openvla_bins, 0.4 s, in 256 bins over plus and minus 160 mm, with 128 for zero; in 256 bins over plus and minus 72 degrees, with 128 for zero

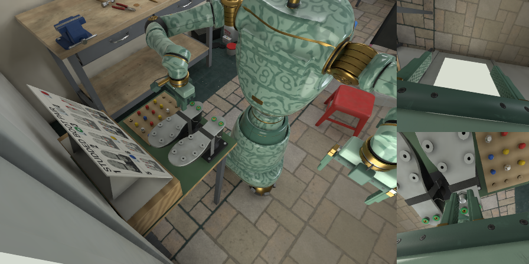R -63 -101 852, 2 58 82, -65 -61 45, 17. L 355 120 545, 3 58 82, 69 58 -43, 110. Base. Camera 830, -2 -58 -82

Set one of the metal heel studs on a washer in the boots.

197 143 112 127 111 104 0 128 128 128 128 128 128 255 128 128 128
